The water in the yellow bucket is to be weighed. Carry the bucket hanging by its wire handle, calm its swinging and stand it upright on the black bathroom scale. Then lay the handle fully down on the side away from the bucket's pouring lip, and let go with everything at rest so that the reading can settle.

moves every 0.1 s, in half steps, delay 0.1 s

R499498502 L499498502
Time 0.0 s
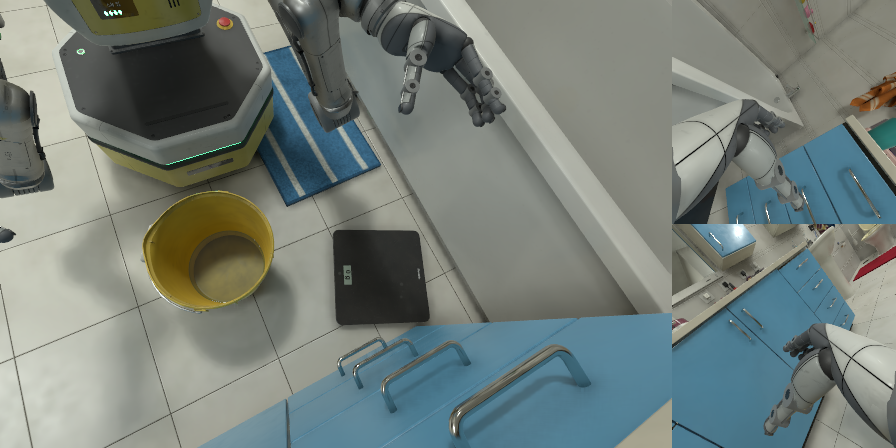C569 R405599265573517434434497425104t509490633i525612635m507613635r489613631e354672331 L548572316511509401401488488104t509510633i525388635m507387635r489387631e522651377

hold
L496500500501502498500
L488502497506508496500
R500498500 L479506492510514494500
L467510486515524492500
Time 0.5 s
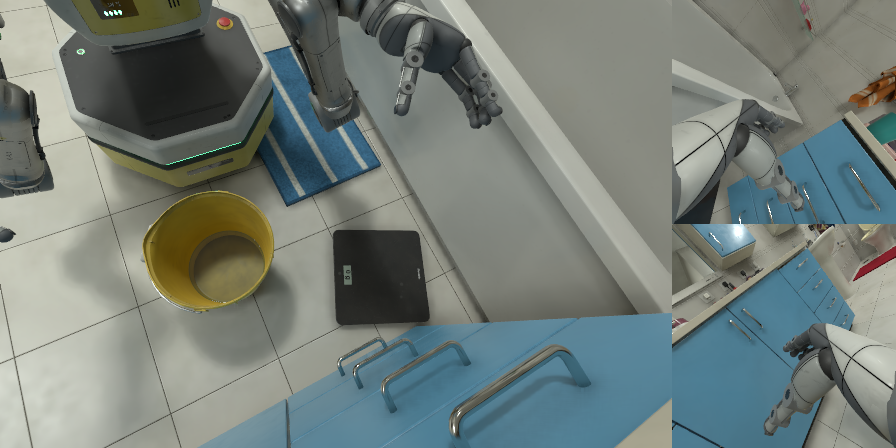C569 R405599265574518434434497425104t509490633i525612635m507613635r489613631e354672331 L546573315508511401401490491104t509510633i525388635m507387635r489387631e523651378

L452516479521532488500
L441518476524540483500e516494508
L434522472527546482500e520492510
L430524470528550480500
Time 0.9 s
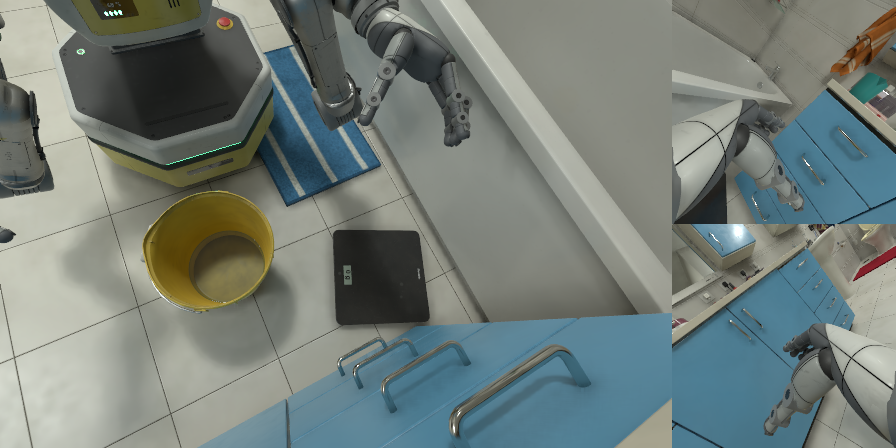C569 R405599265574518434434497425104t509490633i525612635m507613635r489613631e354672331 L535577310486527405401500515104t509510633i525388635m507387635r489387631e525650378

L429524468526552479500
L427526467521554479500
L427526467519556478500
L425526466517556479500
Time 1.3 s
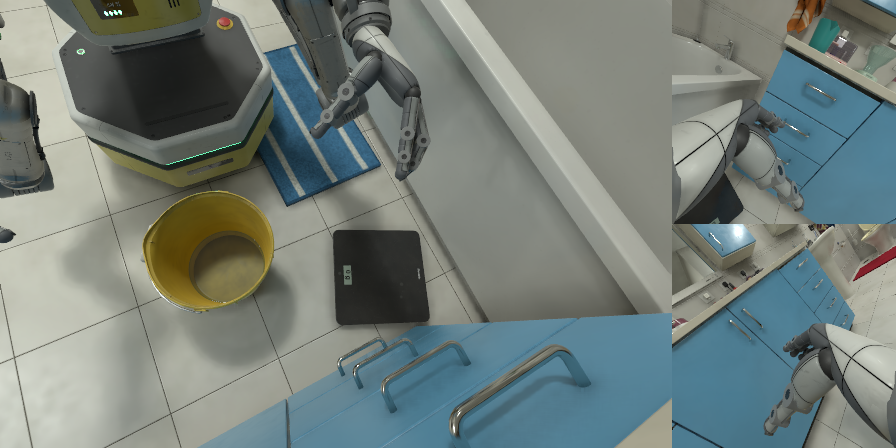C569 R405599265573518434434497425104t509490633i525612635m507613635r489613631e354672331 L518584304459546422414508550104t509510633i525388635m507387635r489387631e527648379

L425526468517556479500
L425528468512556479500
L425530468511556478500
L421532466508556479500
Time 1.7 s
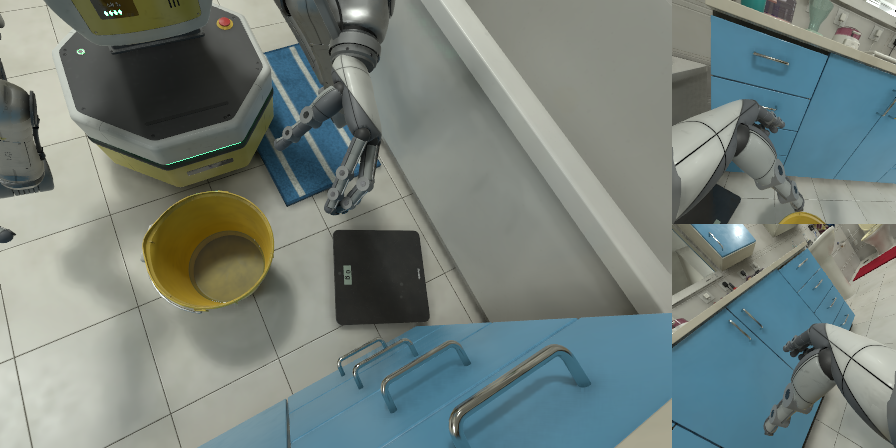C569 R405599265573518434434497425104t509490633i525612635m507613635r489613631e354672331 L502591297441562448443513581104t509510633i525388635m507387635r489387631e528645377

L420532468505558480500
L421534470501558480500
L420534472498558481500
L417536473495556482500
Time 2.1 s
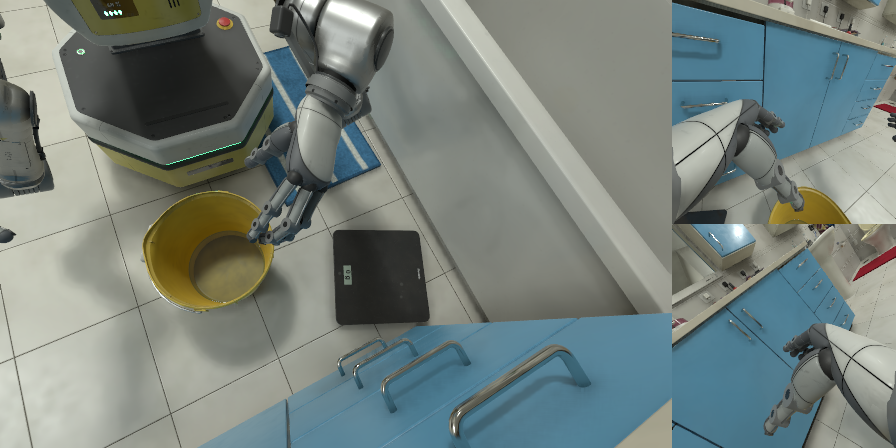C569 R405599265573518434434497425104t509490633i525612635m507613635r489613631e354672331 L485599292436573477482515597104t509510633i525388635m507387635r489387631e527642374

L418540476494556481500
L419540478489556481500
L418542480486556482500e467492468
L417544484485556481500t501496501i500504501m500504500r500504500e460494467
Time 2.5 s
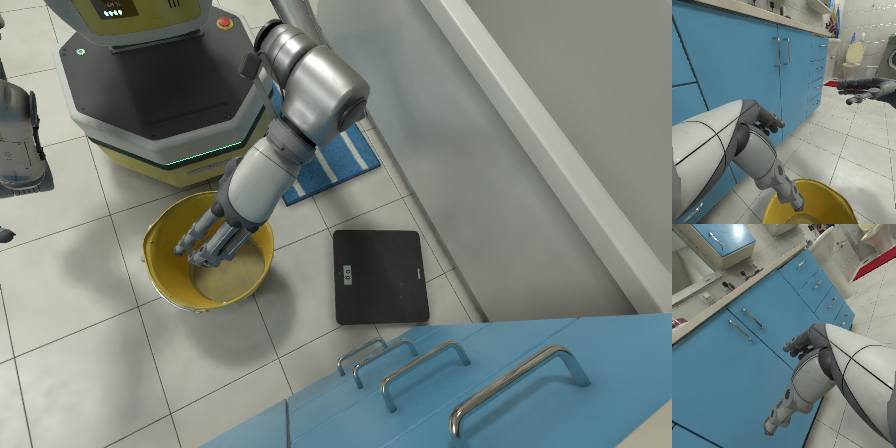C569 R405599265573518434434497425104t509490633i525612635m507613635r489613631e354672331 L468608288441581499525520595104t509510633i525388635m507387635r489387631e523639368

L419548487483554480500t501493501i500507501m500507500r500507500
L421548493478552481500t501491500i500509500m500510500r500510500
L422550495474552481500t502491500i500509500m500510500r500510500
L424550501472550480500t502490500i500510500m500510500r500510500
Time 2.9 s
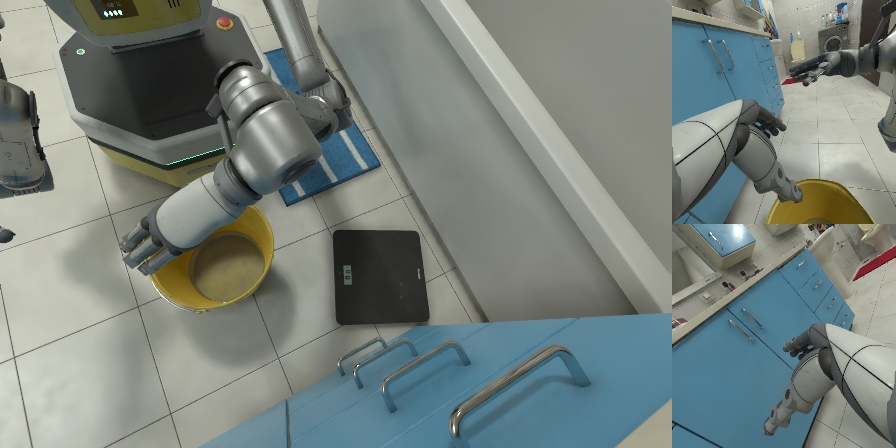C569 R405599265573518434434497425104t509490633i525612635m507613635r489613631e354672331 L452619286455589508563525574088t510501634i525397636m506397635r489396631e516638362

L424552505470548479500t502490500i500510500m500510500r500510500e479490483
L428556511469546476500t500499500i500498500m500501500r500505500e490488488
L429558517468544475500t500488500i500504500m500504500r500505500e492490489
L432560520466542474500t500499500i500501500m500502500r500501500e498484490
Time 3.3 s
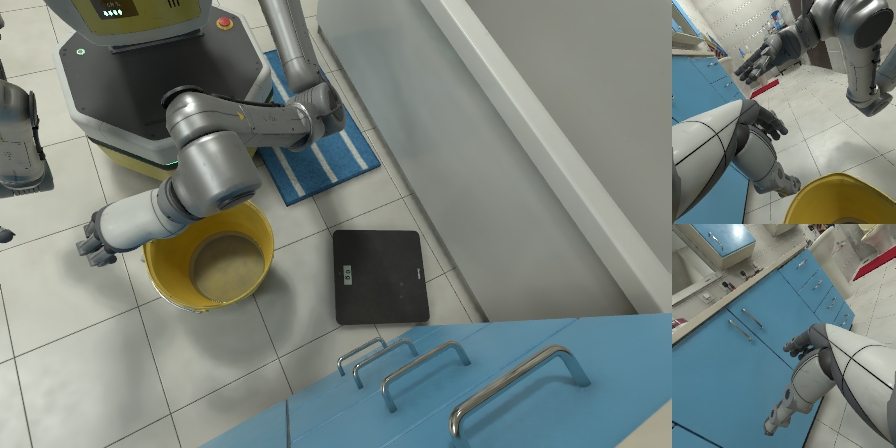C569 R405599265573517434434497425104t509490633i525612635m507613635r489613631e354672331 L437631287473596501588524542072t512492634i525404636m506405635r489407631e511636358

L435562524467540473500t500497500m500505500r500503500e495488491
L439562528466538470500i500503500
L440564531467536466500e487492489
L441566534468536465500e490478484
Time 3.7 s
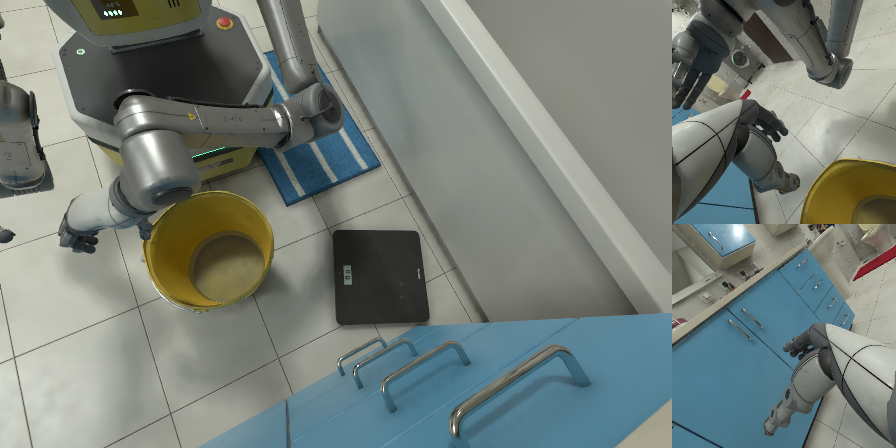C569 R405599265573517434434497425104t509490633i525612635m507613635r489613631e354672331 L424645291492598482599510510063t512488634i525409636m506410635r489410631e509634356

L445568535469534463500t501489499i500504499m500504499
L449564535473530464500t501477497i499510499m500507499
L455554534478524467500t500499500i500501500m500501500
L464544527485518472500t498511501i500496501m500497501
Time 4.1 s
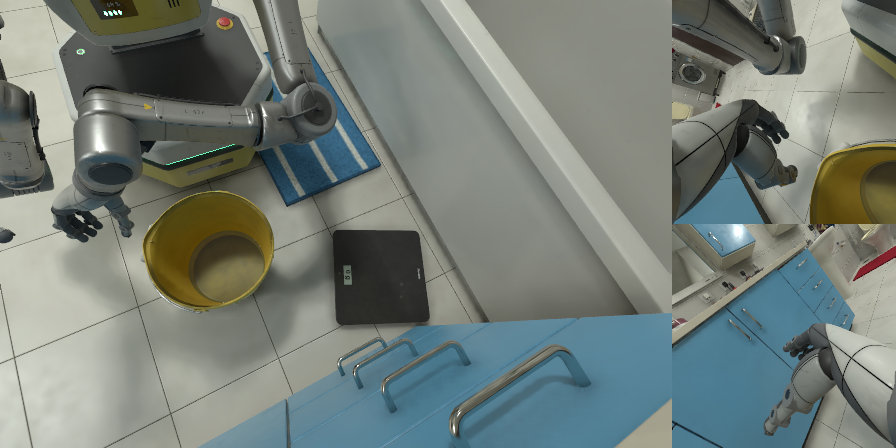C569 R405599265573517434434497425104t509490633i525612635m507613635r489613631e354672331 L414658297511592462598483487041t515473633i524416635m506415635r489410631e505631353

L475532519490514480500i501494500
L485520513495510487500m500498500
L492510507497506492500
hold
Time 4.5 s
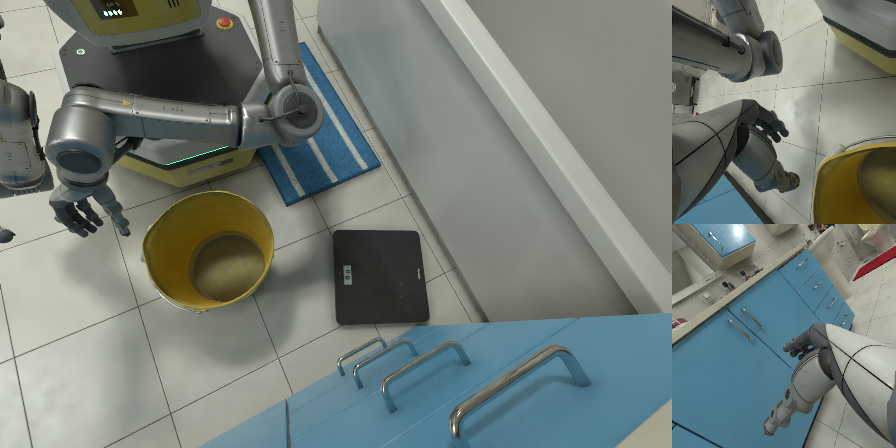C569 R405599265573517434434497425104t509490633i525612635m507613635r489613631e354672331 L409665300520587455593468480061t512487634i525410635m506411635r489410631e499630350

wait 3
L499498502
hold
L501496503
hold
hold
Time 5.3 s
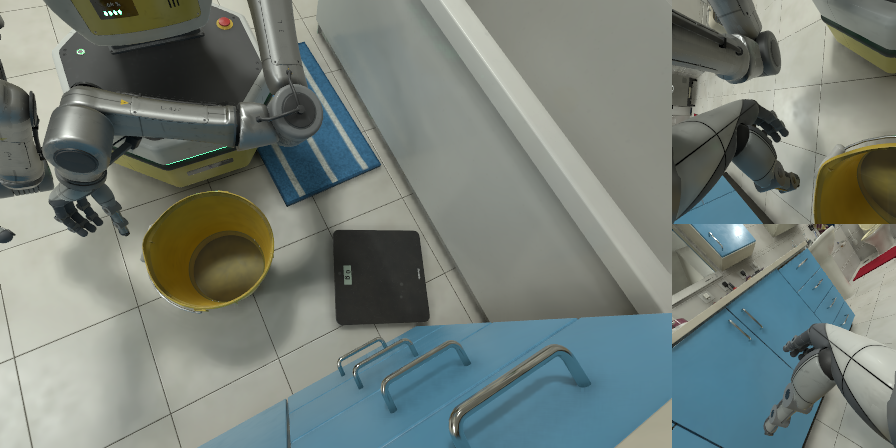C569 R405599265574517434434497425104t509490633i525612635m507613635r489613631e354672331 L409665301520587454592468479061t512488634i525410635m506411635r489410631e498630350

L502500501
L506506501
L513514500500498500500
L527530495499496497500
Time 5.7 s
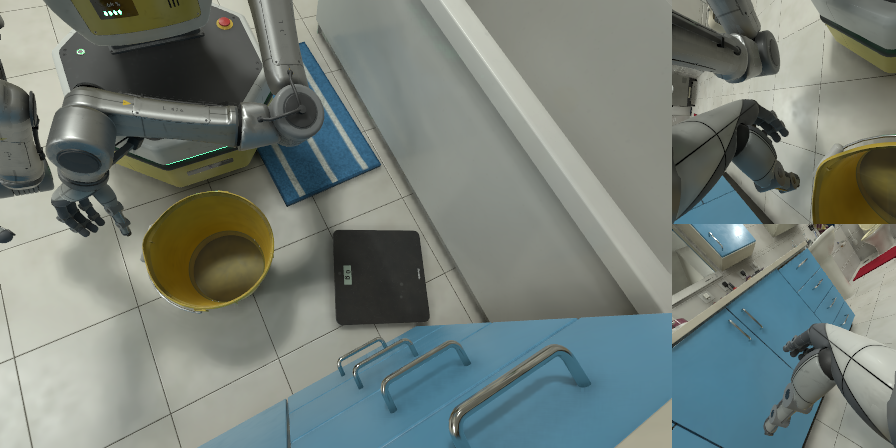C569 R405599265574517434434497425104t509490633i525612635m507613635r489613631e354672331 L410666301520587454592468480061t512488634i525410635m506411635r489410631e499630350

L537544492499494493500
L538554490497494492500
L530556493497496492500
L522554495
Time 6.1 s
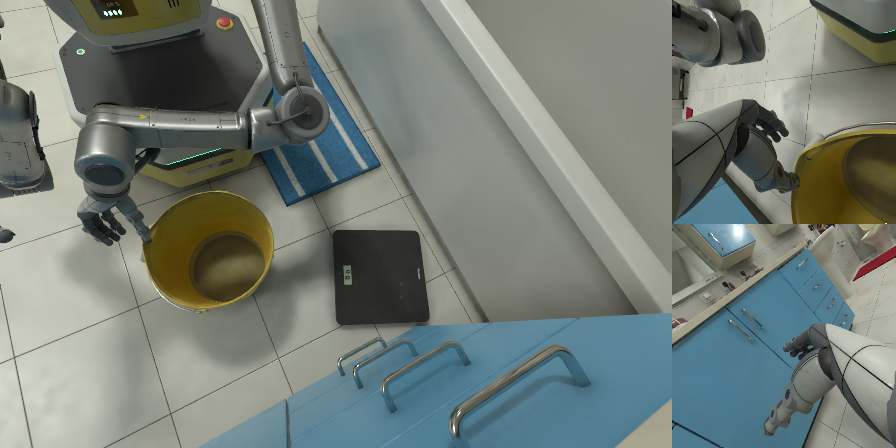C569 R405599265574518435434497425104t509490633i525612635m507613635r489613631e354672331 L417676299526585454592464483061t512488634i525410635m506411635r489410631e502633353

L516548499501498498500
L516542499500498500500
L518536500
L521526502
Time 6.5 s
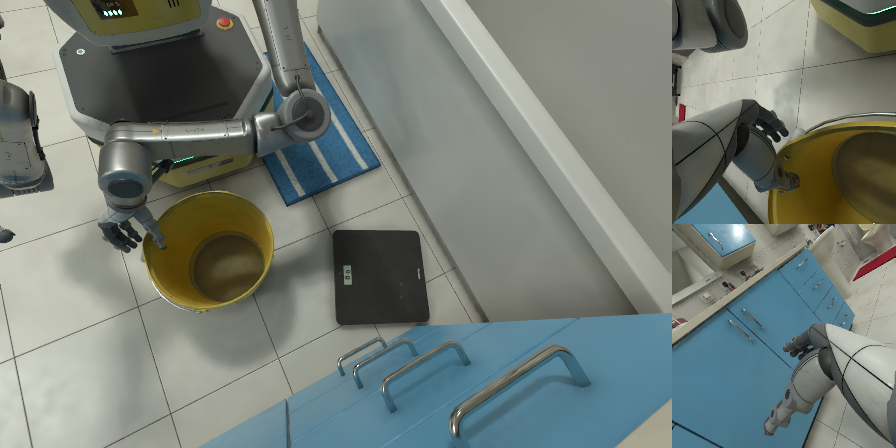C569 R405599265574517434434497425104t509490633i525612635m507613635r489613631e354672331 L421686298528585455591462485061t512488634i525410635m506411635r489410631e504638356

L527516500
L525496499501500503500
L521478499501500507500t500498499i500502500m500502500r500502500
L511462501501500516500i500501500m500501500r500504500
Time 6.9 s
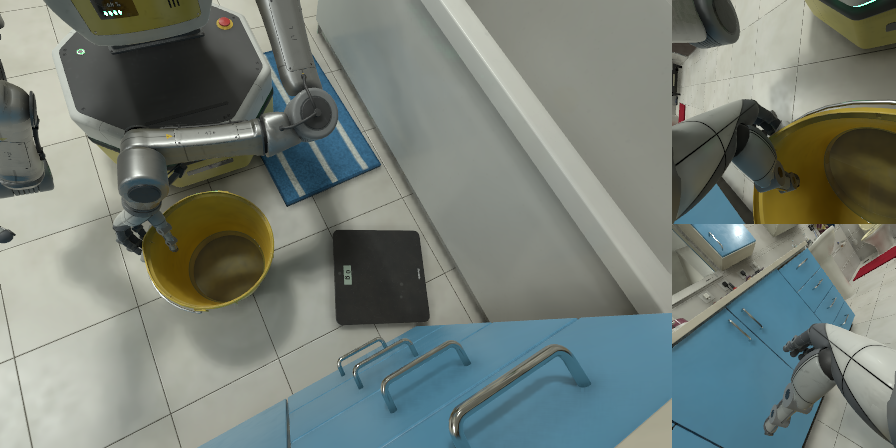C569 R405599265574517435434497425104t509490633i525612635m507613635r489613631e354672331 L426688298527585455592463485061t512488634i525410635m506411635r489410631e508639359

L509456500503498521500t500491499i499505500m500502500r500506500
L507448499504498524500t501480497i499511499m500507499r500503500
L512444499503498526500t501477496i499513498m500508498r500504500
L517444497505498527500t501474493i499516497m500510498r500505499
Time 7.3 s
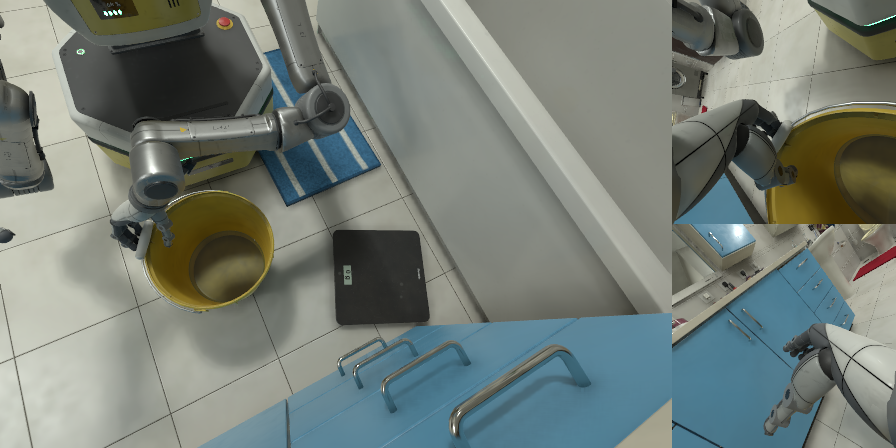C569 R405599265574517435434497425104t509490633i525612635m507613635r489613631e354672331 L427679298513589457596478484041t515472632i524418635m506414635r489413631e513638361

L521448493505498527500t500485496i499510498m500505499r500505499
L527452491505500527500t499490497i500512498m500510499
L534458490505500527500t498499501i500507500m500508500r500502500
L539464488504498529500t498501502m500507500r500502500
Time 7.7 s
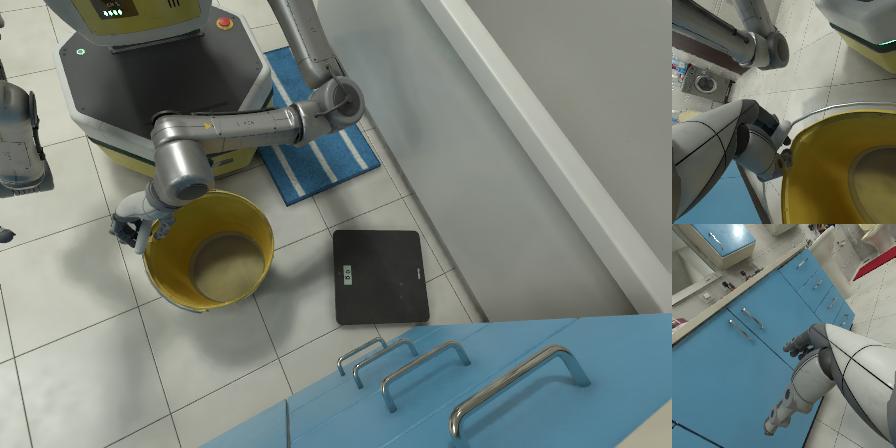C569 R405599265574517435434497425104t509490633i525612635m507613635r489613631e354672331 L431668297496591460599498485008t519453627i524432632m506425633r489419630e521637365

L540466491504498529500t498504503i500501501m500504501
L543466494505500527500t498503502i500501501m500503501
L544466497506500525500t498513504i501493502m500498501r500500501
L543470499504500524500m500500501r500504501
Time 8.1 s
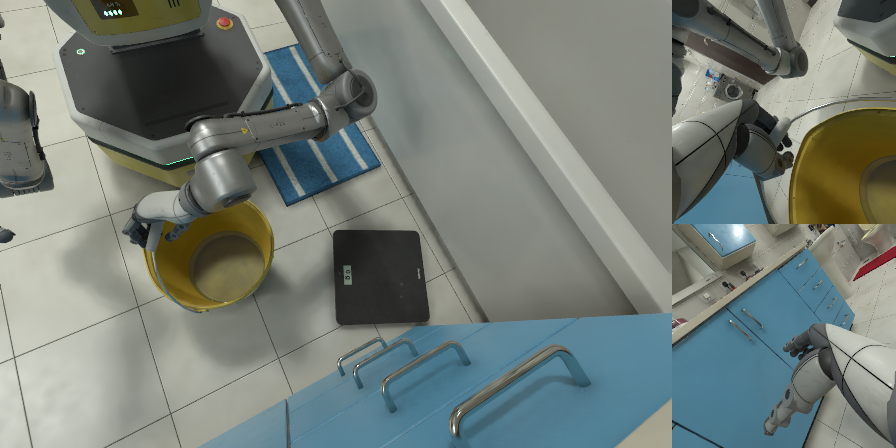C569 R405599265574517435434497425104t509490633i525612635m507613635r489613631e354672332 L439661295478590463597518486010t518458631i524433634m506431634r489420631e528638371

L540472500504500524500t499504501i500499500r500507501
L540478500505500522500t501487497i499509498m500504499r500510500
L538480501505502522500t502479493i499513497m500505498r500510500
L536486500503502521500t503473489i499515495m500507497
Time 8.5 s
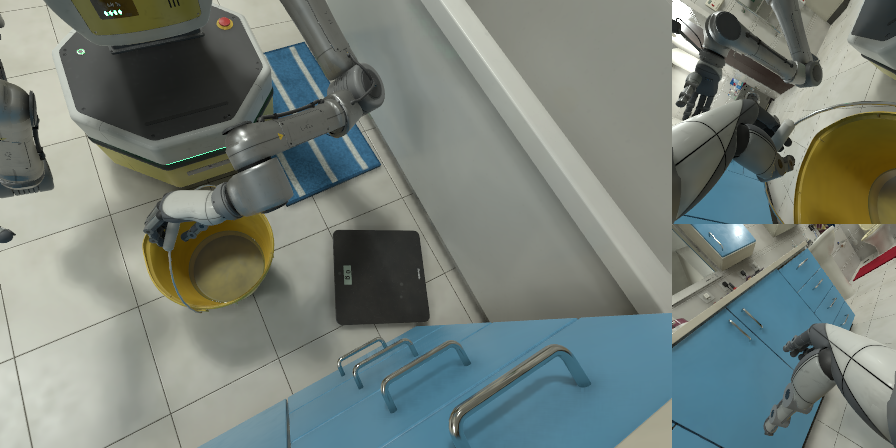C569 R405599265574517435434497425104t509490633i525612635m507613635r489613631e354672331 L447656295463586465593534487009t517458632i524434634m506432634r489429632e533639377

L534490499504500520500t502477489i499514495m500508497r500504500
L529494501505500518500t500486493i499510496r500506498
L524494501504500515500t499493498i499507498m500501501
L517496502501500512500t499494498r500505498
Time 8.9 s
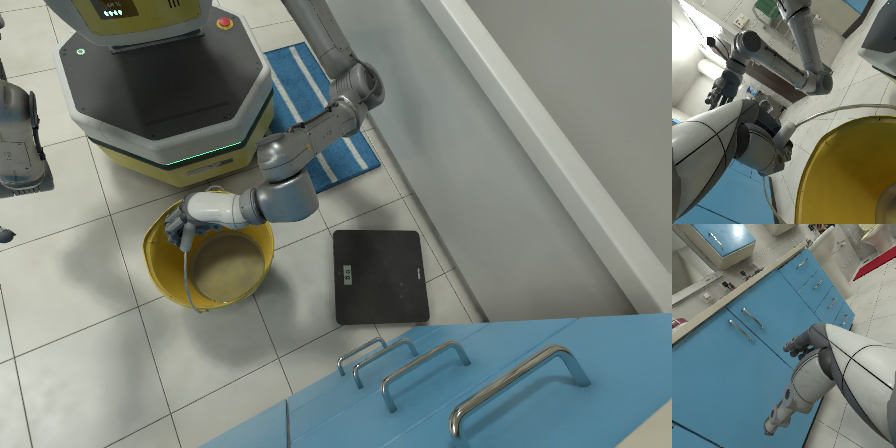C569 R405599265574518435434497425104t509490633i525612635m507613635r489613631e354672331 L453654295451581468587547487000t519448629i525439633m506439632r489433632e535642381

L511496501500500509500t499496499i499506499r500503499
Lt499499500i499503500m500500501
Lt499502501i500501500m500499501r500502499
Lt498503502
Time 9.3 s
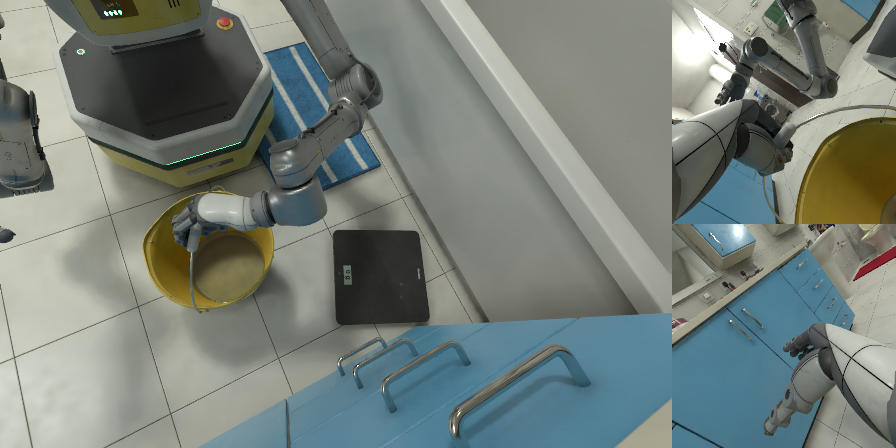C569 R405599265574517434434497425104t509490633i525612635m507613635r489613631e354672331 L454654295447578468584552487000t519451631i524439634m506439634r489435631e534644383

Lt500494498i499505498m500501500r500502499
Lt502480490i498512495m500505498r500503499
Lt502477488i498514494m500507497r500503499
Lt502478488
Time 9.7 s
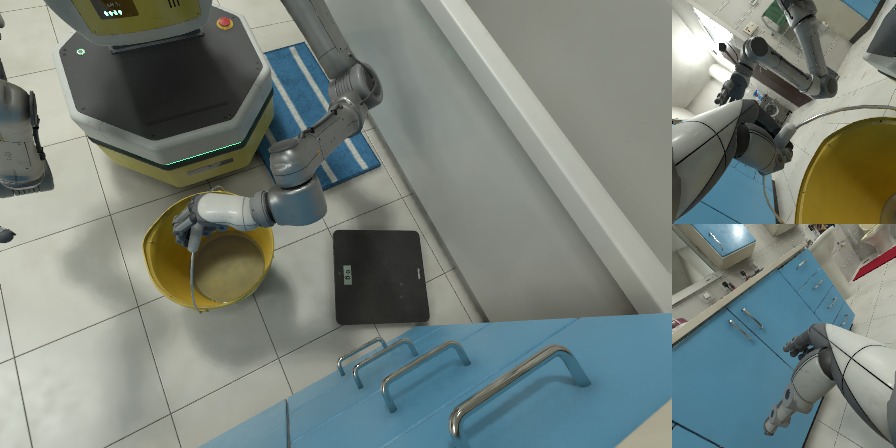C569 R405599265573518434434497425104t509490633i525612635m507613635r489613631e354672331 L454654295447578468584552487000t519450630i524440633m506442632r489435631e534644383

Lt502476486i498516493m499504498r500504499
Lt503474485
Lt503474485i497517492m500504498
Lt503474486
Lt503474486m500504499r500505498
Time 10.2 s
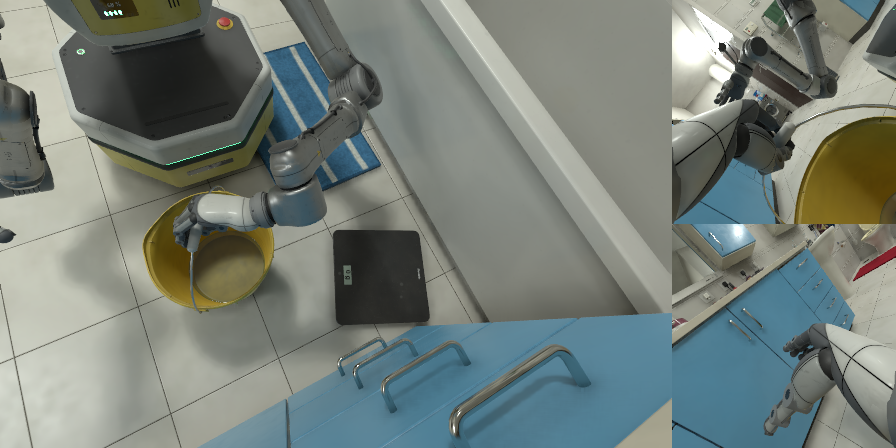C569 R405599265573518434434497425104t509490633i525612635m507613635r489613631e354672331 L454654295447578468584552487000t519448630i528442633m506444631r489436631e534644383

L501494503t503474486
Lt503474485i493517493m500505498
L501490503t503474485
L501484503t503473485i494519492
L501472503t503473484i497521490
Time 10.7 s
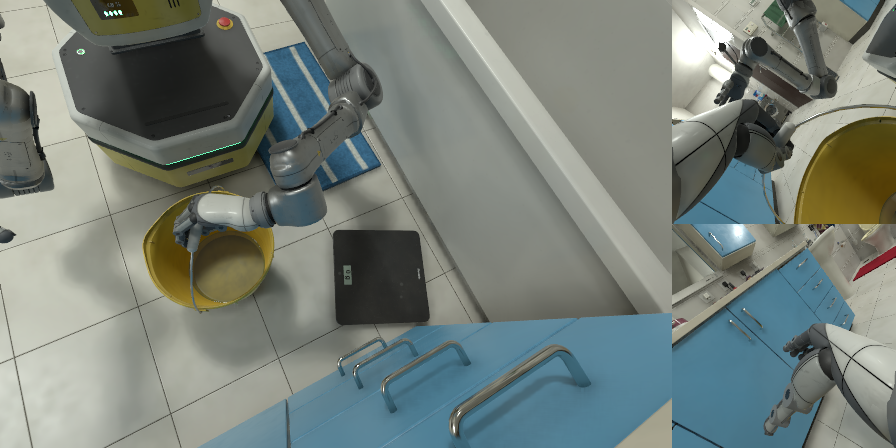C569 R405599265573518435434497425104t509490633i525612635m507613635r489613631e354672331 L454654295447579469584552487000t519448631i524440635m507445632r489436631e534644383

L502456501t503472483m499505498
L500440500t503471483
L503424504t503470483r500503499
L505430504t504470483
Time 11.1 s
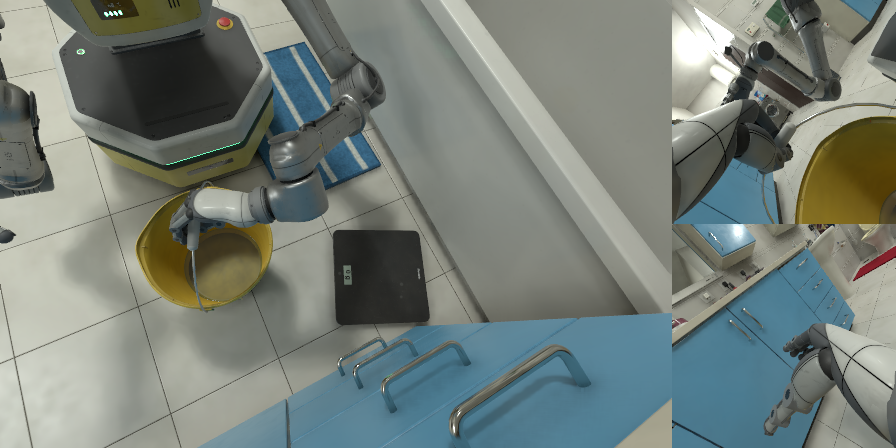C569 R405599265573518434434497425104t509490633i525612635m507613635r489613631e354672331 L454647295447578468584552487000t519450631i519440634m506447632r489439630e535642382

L503444504t504470483
L504466502t504470483r500502500
L504478502t504469483i502520491
Lt504469483r500503499
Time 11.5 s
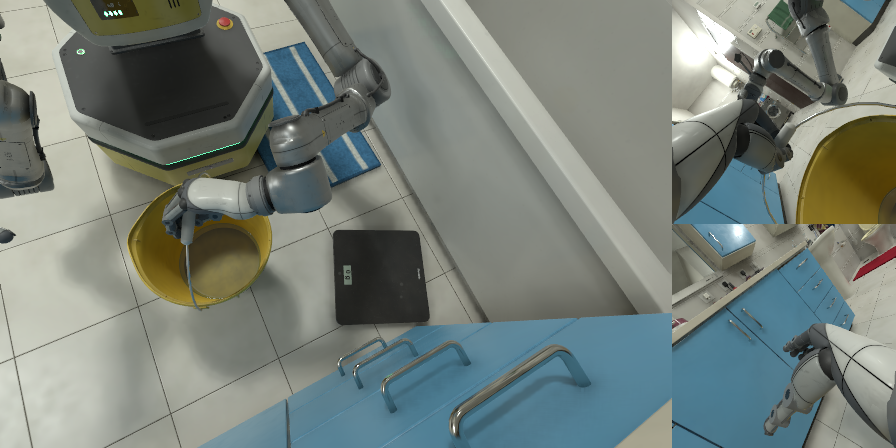C569 R405599265573518434434497425104t509490633i525612635m507613635r489613631e354672331 L455639295447578468584552487000t519450631i522441634m506447632r489439630e537637380

L501488503t504470483r500503499
Lt504469483i493516492
Lt504469482
L504488502500498500500t504469483i495517492r500506498
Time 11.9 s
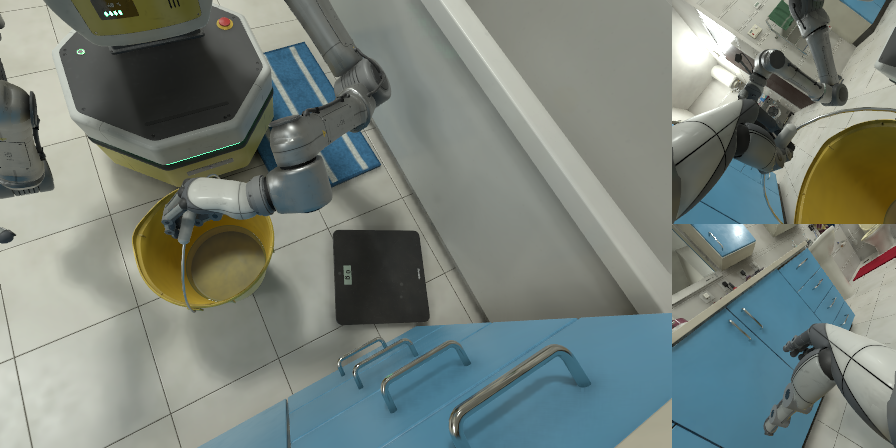C569 R405599265573518435434497425104t509490633i525612635m507613635r489613631e354672331 L455639295447578468584552487000t518451632i522442634m506446632r488438631e537637380

L509488500500496500500t504468482i502520491
L514488498500494500500t504469482r500502499
L520488496499492497500t504468482r500503499
L525488494499486497500t504468482
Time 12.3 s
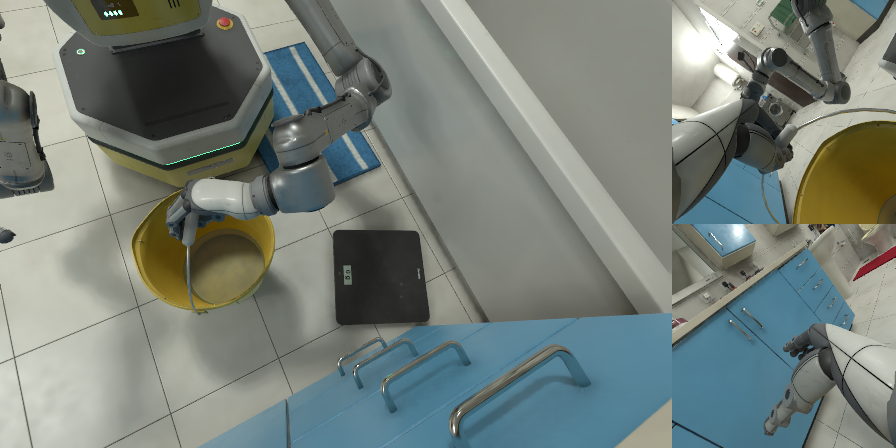C569 R405599265574518435434497425104t509490633i525612635m507613635r489613631e354672331 L456639294447578467584553490000t518451632i520441634m506446632r489439631e537637380

L533488492500482500500t504468482
L543488490500478500500t504468482r500503499
L554488486500472500500t504468482
L562488483499466497500t504468482
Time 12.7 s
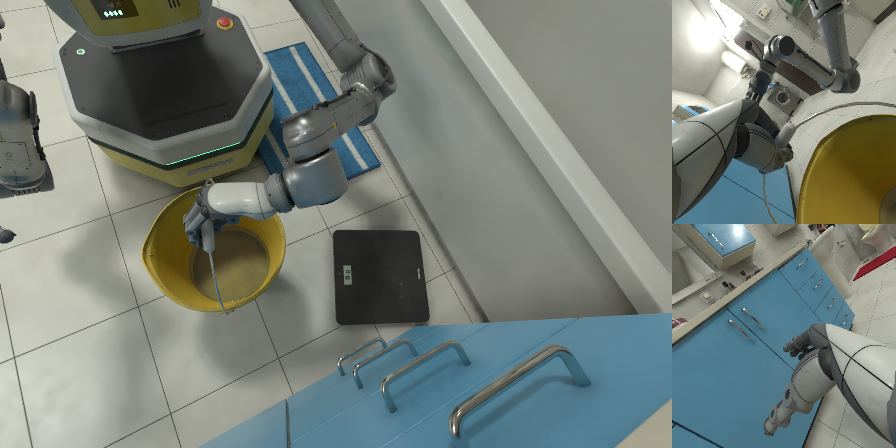C569 R405599265574518435434497425104t509490633i525612635m507613635r489613631e354672331 L465639291453578459585553504000t518451632i520441634m506447632r488441631e542638386

L571490481499460497500t504468482
L576488481498456499500t504468482r500504499
L583488485498452499500t504468482
L588486485498450499500t504468482
